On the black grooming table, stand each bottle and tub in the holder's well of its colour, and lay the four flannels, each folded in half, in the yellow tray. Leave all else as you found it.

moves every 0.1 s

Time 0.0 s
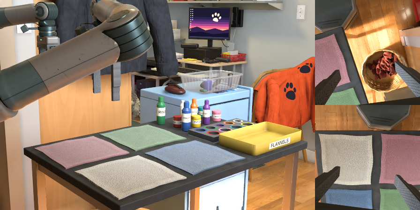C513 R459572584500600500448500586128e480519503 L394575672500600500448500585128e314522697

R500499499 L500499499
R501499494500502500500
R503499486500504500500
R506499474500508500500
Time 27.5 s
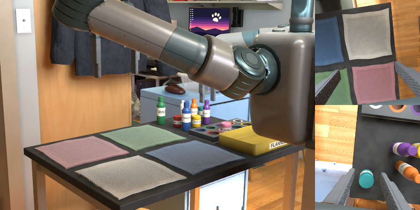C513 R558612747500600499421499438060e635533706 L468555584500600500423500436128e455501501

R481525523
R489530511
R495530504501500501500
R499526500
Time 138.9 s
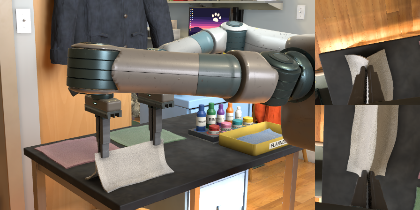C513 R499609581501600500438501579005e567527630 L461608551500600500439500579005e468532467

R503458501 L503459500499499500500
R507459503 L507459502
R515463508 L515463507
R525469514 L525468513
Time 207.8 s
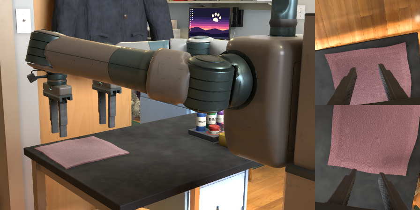C513 R454612639500600500439500579052e538540627 L415612610500600500438500579052e430531527

hold
hold
hold
hold
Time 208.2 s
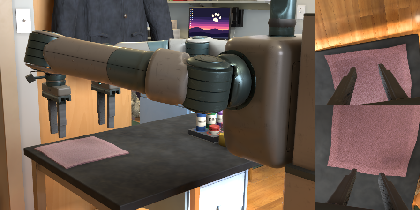C513 R453612639500600500439500579052e538540627 L415612610500600500438500579052e430531526

hold
R502500499 L501500499
R502505499 L501505499
R501512499 L501512498
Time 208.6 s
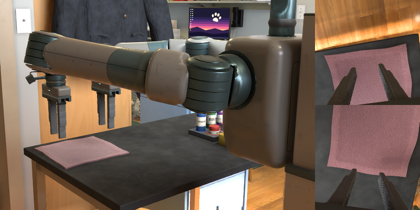C513 R453613639500600500439500579052e538540627 L415613610500600500438500579052e430531526

R500521498 L500520497
R499527497 L499526496
R499529497 L499530496
R499529497 L499530496
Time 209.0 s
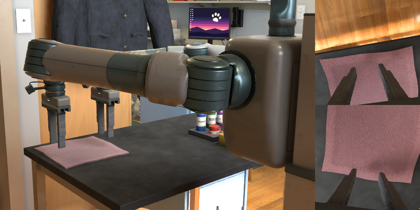C513 R452622638500600500439500579052e537545625 L414622609500600500438500579052e429536526

R500526498 L500525497
R500520498500499500500 L500520497e502510504
R501512498 Le502505504
L501505499
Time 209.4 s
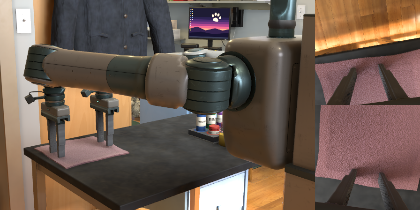C513 R452629638500600500438500578052e536550624 L414629608500600500438500579052e429539526

R502500499
hold
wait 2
R502500499
R502501499 L502500499
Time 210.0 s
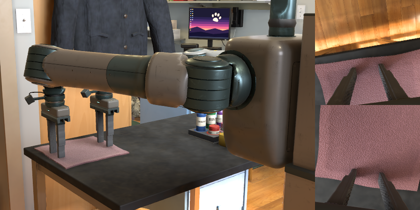C513 R452629638500600500438500578052e535550623 L414629608500600500438500579052e429540526

R502502500 L501502499
R502502500 L501503499
R502503500 L501503500
hold
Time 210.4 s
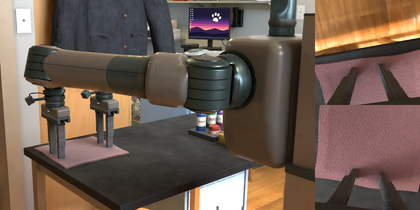C513 R452630638500600500438500578052e535551623 L414630608500600500438500579052e429540526

R502503500
hold
R502502500500500500493 L501502500500499501493
hold
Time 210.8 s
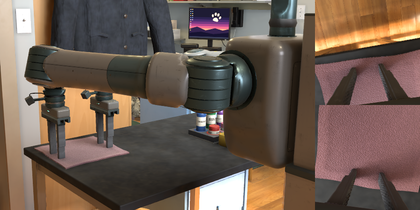C513 R452630638500600500438500578051e535551623 L414630608500600500438500579052e429540526

hold
R502501500500500500493 L501501499500500500493
hold
R502502500500500501493 L501502499500500500493
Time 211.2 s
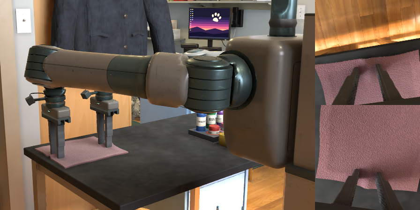C513 R452630638500600500438500578039e535551623 L414630608500600500438499578039e429540526

hold
R502501500500500500493 L501501500500500500493
hold
R502501500500500500493 L501501500499500500493
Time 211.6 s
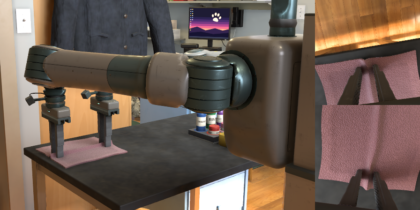C513 R452630638500600500438500578027e535551623 L414630608500600501438499579027e429540526

L501502499
R502502500500500500493 L501502499500500500493
L501501499500500500500
R502502500500500500494 L501501499500500500495
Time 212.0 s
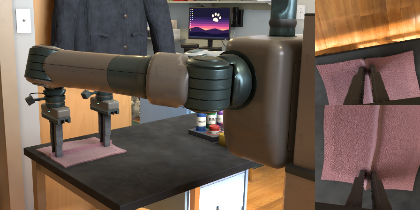C513 R452630638500600500438500578015e535551623 L414630608500600500438500579014e429540526

R502501500
R502501500500500500497 L501502499500500500497
R502502500
R502502499500500500497 L501502499500500500497
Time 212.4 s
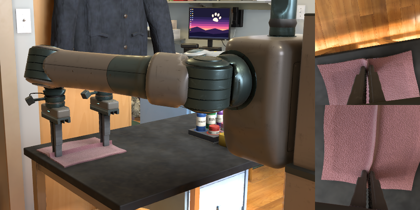C513 R452630638500600500438500579005e535551623 L414630608500600501438499579006e429540526

hold
hold
R502502499500500500504
hold
L501501499499500500504
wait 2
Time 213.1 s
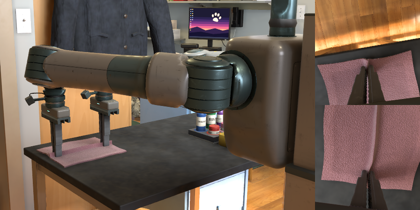C513 R452630638500600500438500579005e535551623 L414630608500600500438500579005e429540527

hold
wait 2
R502496499 L501496499
R502490499 L501489499
R502481499 L501481499
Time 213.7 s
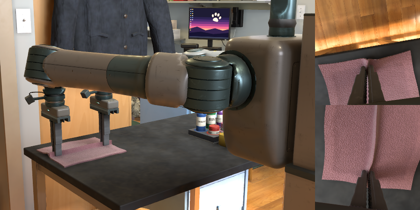C513 R451629638500600500438500579005e535551623 L413628608500600500438500579005e429540526

R503473499 L502472499
R503465499 L502466499
R503462499 L502462500
R503460500 L502461500e503480501
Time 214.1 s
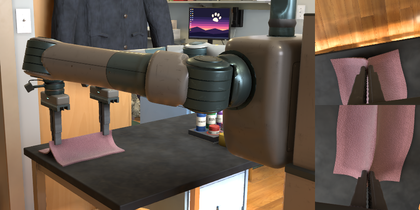C513 R452618638500600500438500579005e536545625 L414617608500600500438500579005e429535525

R502459500 L501460500
R502459500 L501459499
R502459499 L502459499
R503459499 L502459499
